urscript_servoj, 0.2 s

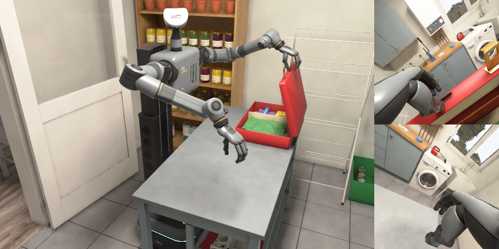R joints 74 101 -95 122 53 -42 69, 562 -384 1036, 0 0 -100, 98 -19 0, 57, tips 17 10 124, 27 83 125, 6 83 125, -16 83 121. L joints 19 77 3 116 60 -74 35, 592 397 1215, 20 1 -98, -98 -7 -20, 22, tips 17 -27 124, 25 -66 125, 6 -64 124, -14 -64 121. Torso joints 724. Base. Camera 974 -1479 1748, -45 78 -44, 87 50 -2
servoj([1.2944, 1.7702, -1.6513, 2.1249, 0.9308, -0.7380, 1.2097]) # right
rq_move(105) # right
set_thumb([0.017, 0.010, 0.124]) # right
set_index([0.027, 0.083, 0.125]) # right
set_middle([0.006, 0.083, 0.125]) # right
set_ring([-0.016, 0.083, 0.121]) # right
servoj([0.3323, 1.3379, 0.0445, 2.0259, 1.0510, -1.2844, 0.6167]) # left
rq_move(197) # left
set_thumb([0.017, -0.027, 0.124]) # left
set_index([0.025, -0.066, 0.125]) # left
set_middle([0.006, -0.064, 0.124]) # left
set_ring([-0.014, -0.064, 0.121]) # left
set_torso([0.724])
set_base([0.000, 0.000, 0.0000])

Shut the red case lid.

servoj([1.2938, 1.7694, -1.6515, 2.1242, 0.9302, -0.7375, 1.2102]) # right
set_index([0.027, 0.084, 0.125]) # right
set_ring([-0.016, 0.084, 0.121]) # right
servoj([0.3335, 1.3375, 0.0434, 2.0246, 1.0513, -1.2840, 0.6166]) # left
rq_move(209) # left
set_thumb([0.017, -0.030, 0.123]) # left
set_index([0.025, -0.064, 0.125]) # left
set_middle([0.006, -0.064, 0.125]) # left
set_base([0.000, 0.000, -0.0003])
